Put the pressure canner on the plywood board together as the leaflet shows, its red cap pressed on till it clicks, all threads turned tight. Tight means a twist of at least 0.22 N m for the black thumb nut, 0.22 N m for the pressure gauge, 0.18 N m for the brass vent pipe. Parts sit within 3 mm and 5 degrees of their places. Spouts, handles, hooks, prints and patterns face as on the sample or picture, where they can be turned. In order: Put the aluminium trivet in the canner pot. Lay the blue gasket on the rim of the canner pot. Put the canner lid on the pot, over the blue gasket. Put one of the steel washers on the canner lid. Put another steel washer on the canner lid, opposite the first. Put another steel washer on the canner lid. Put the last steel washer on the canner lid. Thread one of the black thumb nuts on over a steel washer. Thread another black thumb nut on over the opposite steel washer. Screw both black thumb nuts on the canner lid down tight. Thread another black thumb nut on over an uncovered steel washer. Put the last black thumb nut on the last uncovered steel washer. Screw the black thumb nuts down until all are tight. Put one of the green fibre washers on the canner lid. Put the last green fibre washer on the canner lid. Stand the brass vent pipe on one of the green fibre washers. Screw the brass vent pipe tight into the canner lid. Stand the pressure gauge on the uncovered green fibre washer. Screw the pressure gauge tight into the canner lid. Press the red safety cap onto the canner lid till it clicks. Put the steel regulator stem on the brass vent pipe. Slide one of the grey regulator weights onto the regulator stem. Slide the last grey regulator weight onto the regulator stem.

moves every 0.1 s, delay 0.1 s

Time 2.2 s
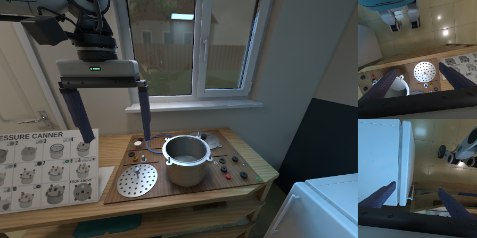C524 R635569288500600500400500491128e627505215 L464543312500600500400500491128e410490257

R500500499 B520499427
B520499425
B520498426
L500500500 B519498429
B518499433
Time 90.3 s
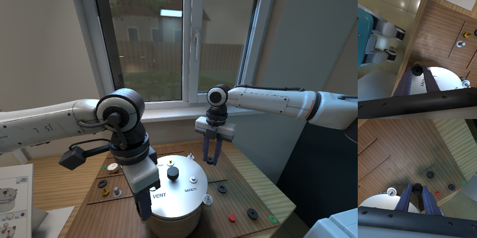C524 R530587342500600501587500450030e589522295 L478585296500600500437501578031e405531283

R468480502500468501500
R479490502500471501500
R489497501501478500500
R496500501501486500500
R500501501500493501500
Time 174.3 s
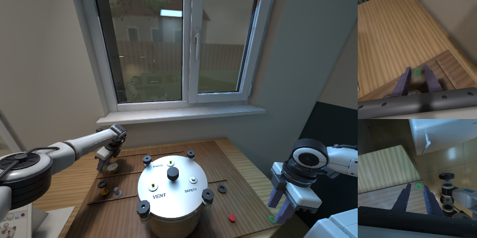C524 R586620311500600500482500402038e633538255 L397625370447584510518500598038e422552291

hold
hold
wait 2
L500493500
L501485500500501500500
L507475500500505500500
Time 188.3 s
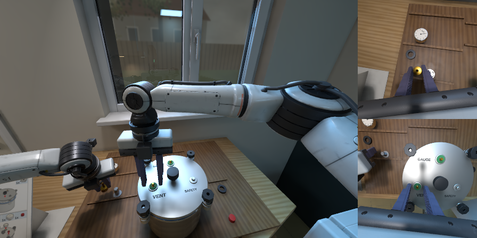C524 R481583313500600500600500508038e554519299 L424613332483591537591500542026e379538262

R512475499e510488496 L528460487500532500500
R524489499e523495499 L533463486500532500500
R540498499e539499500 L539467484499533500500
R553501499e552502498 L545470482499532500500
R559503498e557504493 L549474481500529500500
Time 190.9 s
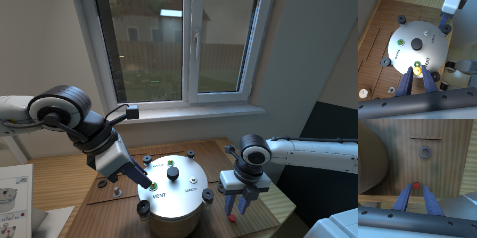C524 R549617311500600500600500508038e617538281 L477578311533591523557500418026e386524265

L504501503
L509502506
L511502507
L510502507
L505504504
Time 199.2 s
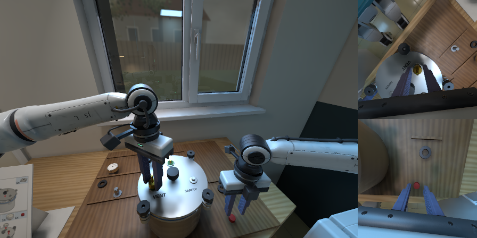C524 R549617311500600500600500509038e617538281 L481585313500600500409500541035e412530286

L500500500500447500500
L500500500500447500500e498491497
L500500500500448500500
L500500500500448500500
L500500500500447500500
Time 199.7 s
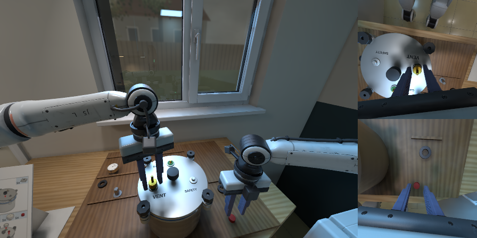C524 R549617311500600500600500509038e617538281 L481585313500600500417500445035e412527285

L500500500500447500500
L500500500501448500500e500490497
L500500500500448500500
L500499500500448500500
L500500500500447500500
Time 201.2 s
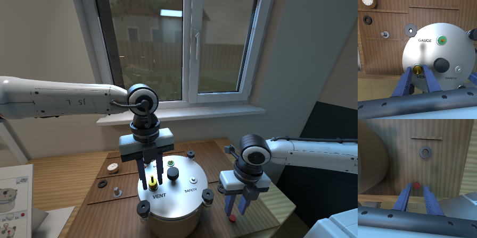C524 R549617311500600500600500509038e617538281 L481585313500600500588500547035e414512280

L500500500500447500500e505486494
L500500500500447500500
L500499499500450500480
L500500500500460500500
L500500501500472500500
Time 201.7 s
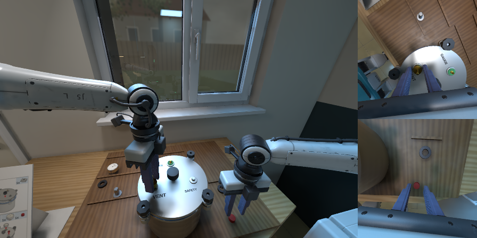C524 R549617311500600500600500509038e617538281 L481585313500600500511500599035e416505277

L500500500500486500500
L500500500500501500500
L500500500500524500500
L500500500500544500500
L500500500500552500500
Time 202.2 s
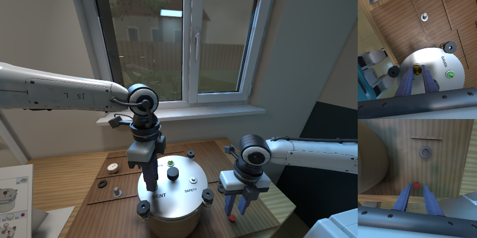C524 R549617311500600500600500509038e617538281 L481585313500600500518500598026e417504277

L500500500500554500500
L500500500500554500500e496510504
L500500500500554500500
L500500500500554500500
L500500500500554500500
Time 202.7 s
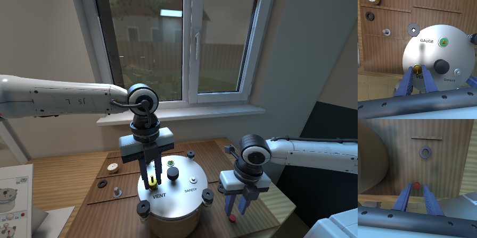C524 R549617311500600500600500509038e617538281 L481585313500600500594500534026e414511280

L500500500500554500500
L500500500500554500500
L500500500500554500500e498508503
L500500500500553500500
L500500500500553500500
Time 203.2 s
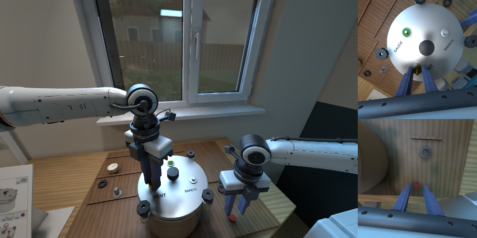C524 R549617311500600500600500509038e617539281 L481585313500600500577500437026e412518282

L500500500500554500500
L500500500500554500500
L500500500500554500500e500506502
L500500500500554500500
L500500500500554500500
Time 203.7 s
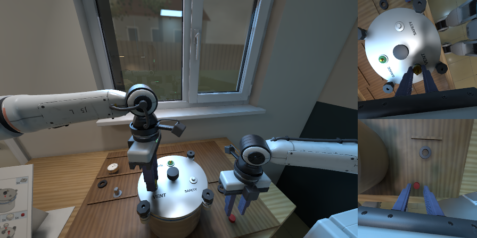C524 R549617311500600500600500509038e617538281 L481585313500600500485500401026e412523284

L500500500500554500500
L500500500500554500500
L500500500500554500500
L500500500500554500500e501505502
L500500500500554500500
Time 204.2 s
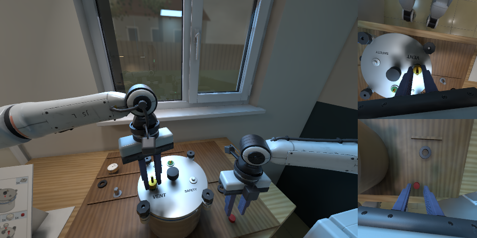C524 R549617311500600500600500509038e617538281 L481586313500600500407500463026e411528285

L500500500500554500500
L500500500500554500500
L500500500500550500500
L500500500500531500500
hold
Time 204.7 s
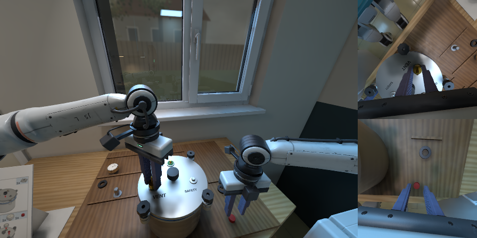C524 R549617311500600500600500509038e617539281 L481586313500600500417500555026e412532286

hold
L500500500500500500500
L500500500500500500510
L500500500500499500509
L500500500500497500500
L500500500500488500500
L500500500500477500500e499494498
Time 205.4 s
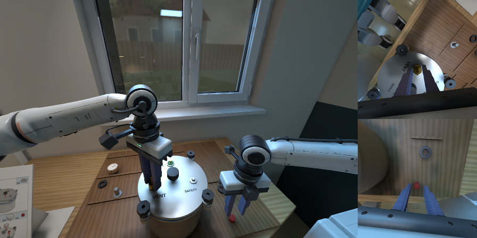C524 R549617311500600500600500509038e617539281 L481586313500600500418500557036e412532286

L500500500500465500500
L500500500500455500500
L500500500500451500500
L500500500500450500500
L500500500500450500500
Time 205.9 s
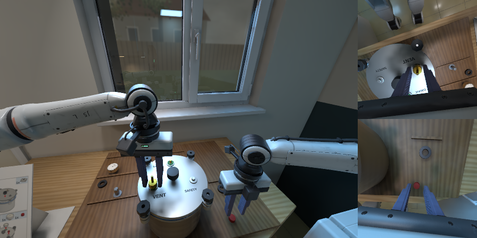C524 R549617311500600500600500509038e617538281 L481585313500600500401500490035e412529285

L500500500500450500500e500491498
L500500500500450500500
L500500500500450500500
L500500500500450500500
L500500500500450500500
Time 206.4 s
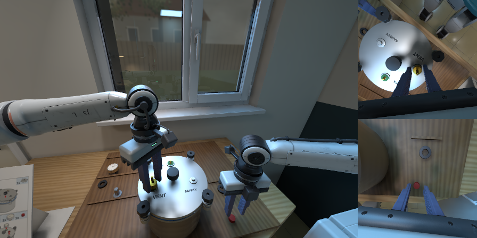C524 R549617311500600500600500509038e617539281 L481586313499600500452500412035e412525285

L500500500500450500500e500490496
L500500500500450500500
L500500500501450500500
L500500500501451500500
L500500500500451499500
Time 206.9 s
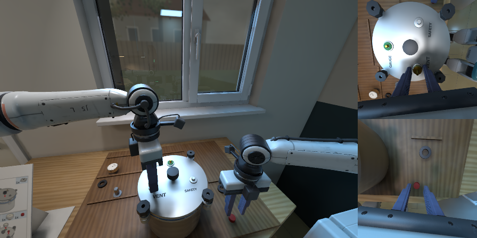C524 R549617311500600500600500509038e617538281 L481585313499600500545500411035e412520283

L500500500500450499500
L500499500500450500500e502488496
L500500500500450500500
L500500500500450500500
L500500500500450500500
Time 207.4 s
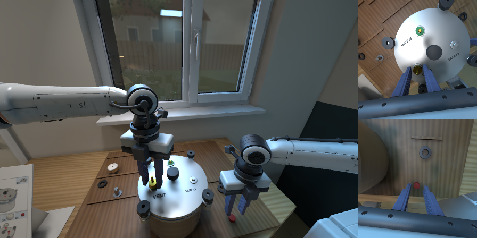C524 R549617311500600500600500509038e616538281 L481586313500600500599500485035e413515281

L500500500500450500500
L500500500500450500500e504487495
L500500500500450500500
L500499500500450500500
L500500500500450500500
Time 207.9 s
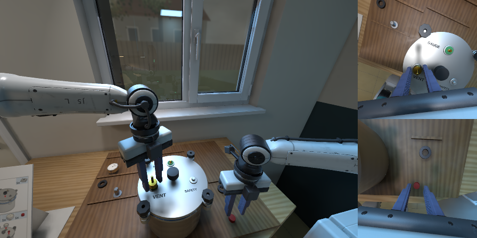C524 R549617311500600500600500509038e617538281 L481586314500600500568500573035e414509279

L500500499500452500480
L500500500500461500500
L500500500500473500500
L500500500500486500500
L500500500500501500500
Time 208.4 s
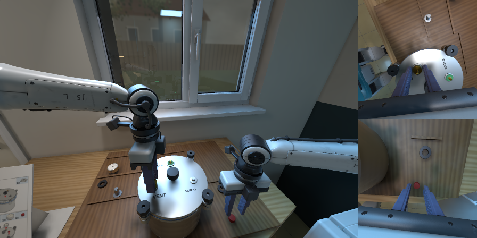C524 R549617311500600500600500509038e617538281 L481586313500600500494500600032e417504276

L500500500500524500500
L500500500500544500500
L500500500500553500500e496511505
L500500500500554500500
L500500500500554500500
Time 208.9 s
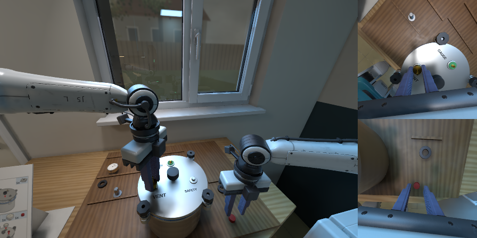C524 R549617311500600500600500509038e617538281 L481586313500600500547500588026e415508278

L500500500500554500500
L500500500500554500500
L500500500500553500500
L500500500500553500500e499508504
L500500500500554500500
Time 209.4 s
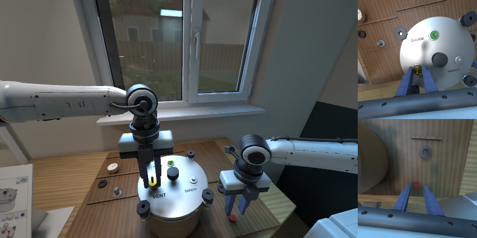C524 R549617311500600500600500509038e617538281 L481586313500600500600500504026e413515281

L500500500500554500500
L500500500500554501500
L500500500500554500500
L500500500500554500500
L500500500500554500500
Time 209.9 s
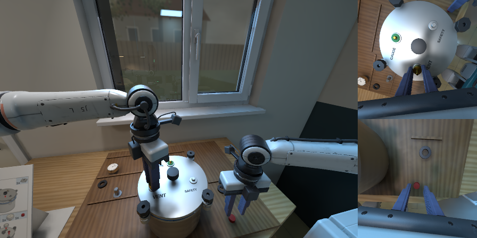C524 R549617311500600500600500509038e616539281 L481586313500600500554500416026e412521283

L500500500500554500500e500506502
L500500500500554500500
L500500500500554500500
L500500500500554500500
L500500500500554500500
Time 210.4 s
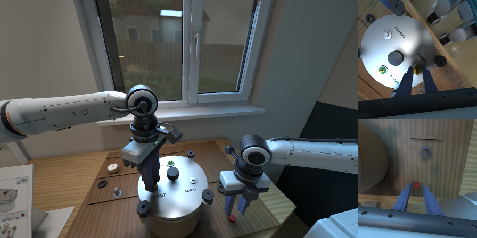C524 R549617311500600500600500509038e617539281 L481586313500600500455500411026e412525285

L500500500500554500500e500505501
L500500500500554500500
L500500500500554500500
L500500500500554500500
L500500500500554500500
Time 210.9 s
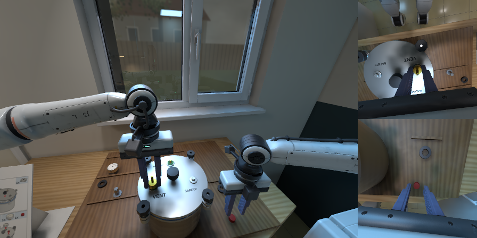C524 R549617311500600500600500509038e617538281 L481586313500600500400500494026e412529285

L500500500500550500500
L500500500500531500500
hold
hold
hold
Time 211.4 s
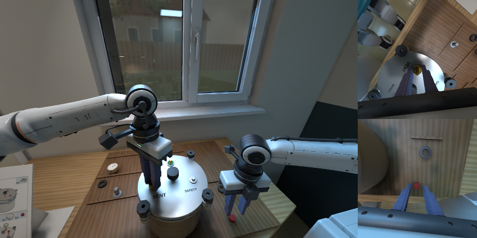C524 R549617311500600500600500509038e617538281 L481586313500600500419500559026e412532286

L500500500500499500510
L500500500500496500509e500495499
L500500500500488500500
L500500500500478500500
L500500500500465500500
L500500500500454500500
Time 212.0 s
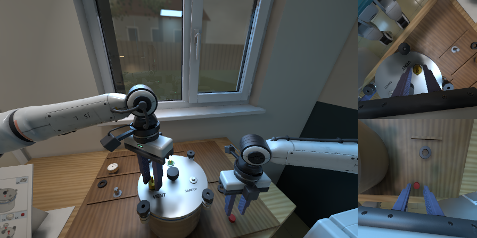C524 R549617311500600500600500509038e617538281 L481586313500600500410500543035e412530286

L500500500500450500500
L500500500500450500500
L500500500500450500500
L500500500500450500500e499490497
L500500500500450500500
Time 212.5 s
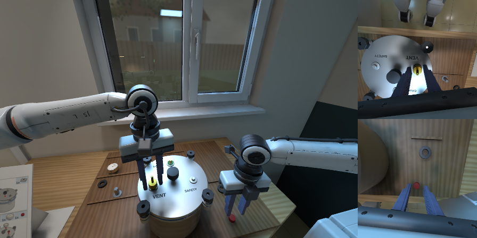C524 R549617311500600500600500509038e617538281 L481586313500600500412500453035e412528285

L500500500500449500500
L500500500500449500500
L500500500500450500500
L500500500500450500500
L500500500501450500500
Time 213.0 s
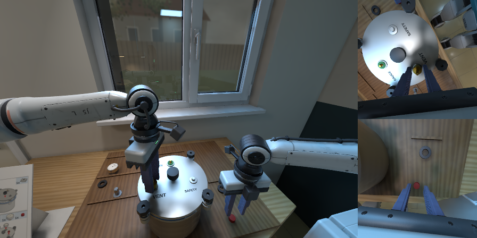C524 R549617311500600500600500509038e617538281 L481586313499600500489500401035e412524284

L500500500501450500500e500489496
L500500500500449499500
L500499500500449499500
L500500500500450500500
L501500500500450500500
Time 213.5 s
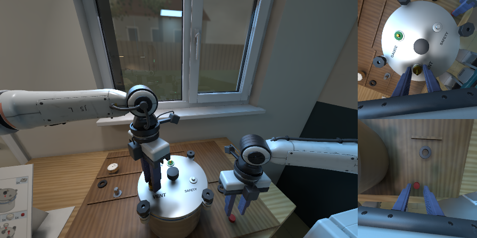C524 R549617311500600500600500509038e617538281 L480586313500600500576500436035e412519282

L500500500500450500500e502488496
L500499500500450500500
L500500500500450500500
L500500500500449500500
L500500500500451500480
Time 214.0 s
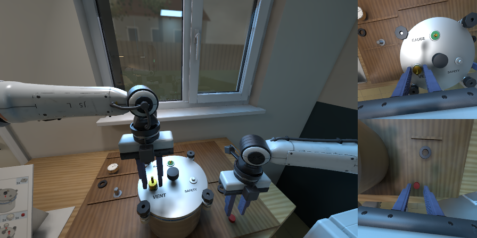C524 R549617311500600500600500509038e617539281 L481586313500600500597500526035e413514281

L500500500500461500500
L500500500500472500500
L500500500500486500500
L500500500500501500500
L500500500500523500500
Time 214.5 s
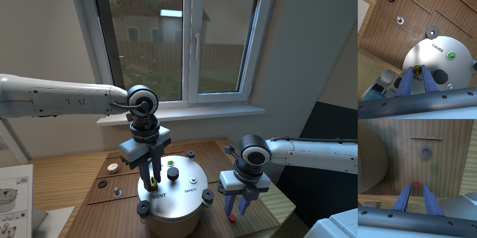C524 R549617311500600500600500509038e617539281 L481586313500600500562500579026e414510279

L500500500500542500500e498507503
L500500500500550500500
L500500500500551500500
L500500500500551500500
L500500500500551500500
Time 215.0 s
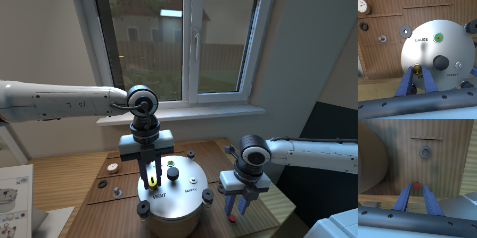C524 R549617311500600500600500509038e617539281 L481586313500600500599500517026e413514281

L500500500500552500500
L500500500500552500500e499507502
L500500500500551500500
L500500500500551500500
L500500500500551500500
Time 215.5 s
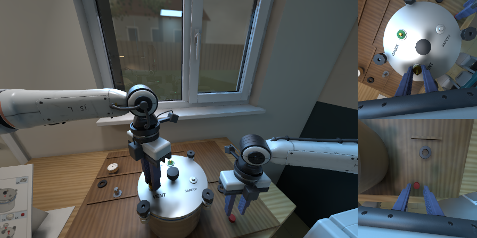C524 R549617311500600500600500509038e616538281 L481586313500600500568500427026e412519283

L500500500500551500500
L500500500500552500500
L500500500500552500500e500505502
L500500500500551500500
L500501500500552500500
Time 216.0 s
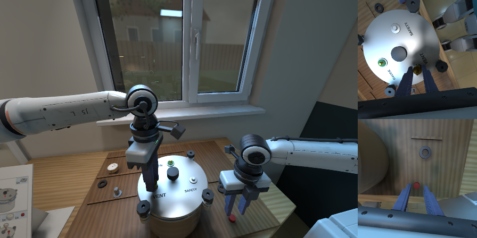C524 R549617311500600500600500509038e617538281 L481586313500600500476500403026e412524284

L500501500500552500500
L500501500500552500500
L500501500500553500500
L500500500500553500500
L500500500500552500500e501503501
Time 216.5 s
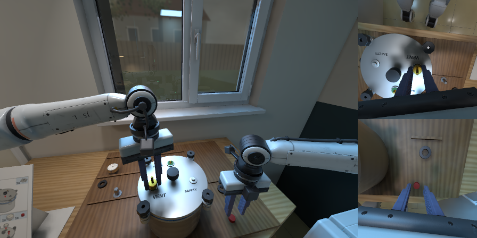C524 R549617311500600500600500509038e617539281 L481586313500600500406500466027e411529285

L500500500500548501500
L500500499501530500500
L500500500500511499500
L500500500500502500500
hold
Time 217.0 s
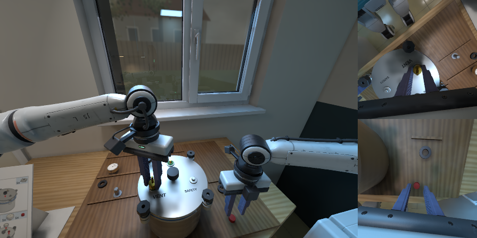C524 R549617311500600500600500509038e617538281 L481586313500600500405500531026e412531286

hold
L500500500500522500500
L500501500500541500500
L500501500500530500500
L500500500500512501500
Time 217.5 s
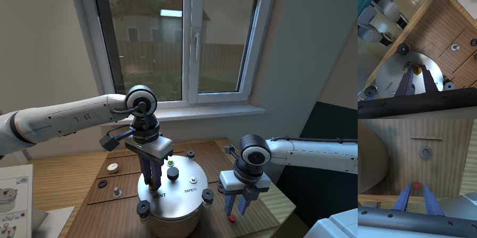C524 R549617311500600500600500509038e617538281 L481586313501600500419500559027e412532286

hold
hold
L500500500500500500511
hold
hold
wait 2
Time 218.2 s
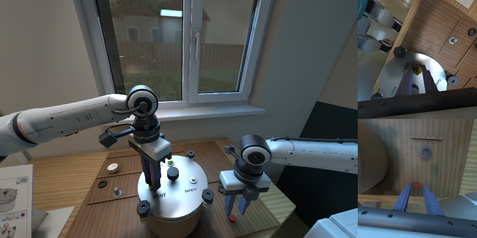C524 R549617311500600500600500509038e617538281 L481586313500600500425500567031e412532286

hold
L500499500
L500492500
L500484500
L500479500500499500500
L500478500500495500500
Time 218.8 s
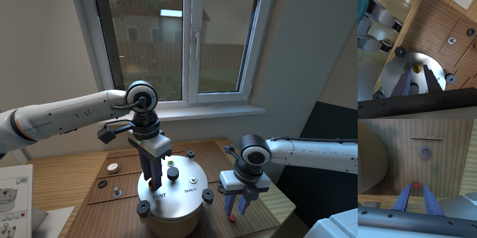C524 R549617311500600500600500509038e617538281 L481583313500600500425500567037e413530286

L499484501500486500500
L497492502500477500531e498486495
L494497504500471500500e495486494
L491497507500467500500
L488499509500465500500
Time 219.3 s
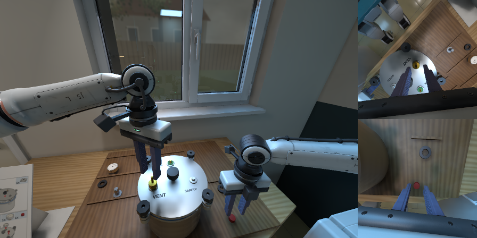C524 R549617311500600500600500509038e616538281 L479575314500600500408500539037e412524284

L485500512500465500500
L481501515500466500500
L478502517500466500500
L475505519500466500500
L472506522501465500500
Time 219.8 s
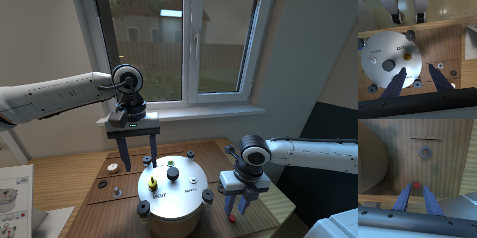C524 R549617311500600500600500509038e617539281 L470576322500600500404500473068e408523282

L468507525501465500500e490499494
L466508527500466500500
L467508526500470500500
L469509524500473501500
L472508522500473501500
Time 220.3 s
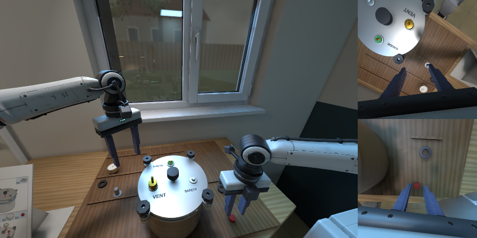C524 R549617311500600500600500509038e617538281 L452579335500600500440500420068e403524280

L474508520501472500500
L475509520501469500500
L474511520501467500500
L476512520500466501500
L477512519500466501500
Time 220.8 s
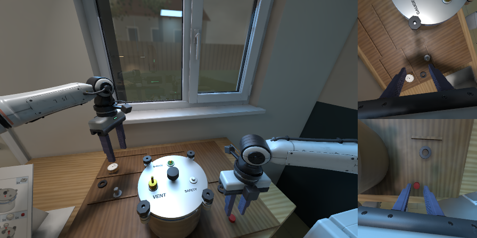C524 R549617311500600500600500509038e617538281 L436585348500600500501500400068e404528281

L479513517501466500500
L480514515501466500500
L482514514500466501500
L484515513500466501500
L486516512501466500500
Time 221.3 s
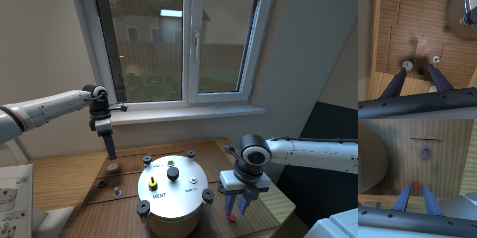C524 R549617311500600500600500509038e617538281 L425592356500600499558499418068e407531284

L486517511501465500500
L488517509500465501500
L491518508500466501500
L493519507501466500500
L494520505501466500500
